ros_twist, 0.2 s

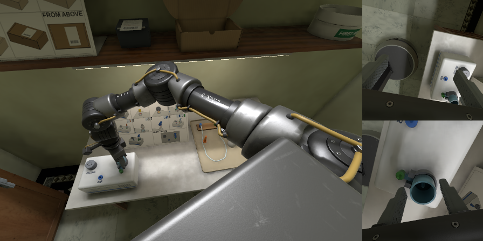R 500 58 146, -2 9 -100, 98 21 0, 56. L 418 355 322, 0 -1 -100, 91 -43 0, 110. Base. Head -31 50. Camera 116 -39 753, 55 -33 -77, -51 -86 0

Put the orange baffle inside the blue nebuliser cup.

right_twist: {linear: {x: -0.005, y: -0.072, z: 0.074}, angular: {x: 0.10, y: 0.01, z: -0.13}}
right_gripper: {position: 0.056}
left_twist: {linear: {x: 0.000, y: 0.000, z: 0.000}, angular: {x: 0.00, y: 0.00, z: 0.00}}
left_gripper: {position: 0.110}
cmd_vel: {linear: {x: 0.000, y: 0.000}, angular: {z: 0.00}}
head: {pan: 0.00, tilt: 0.00}
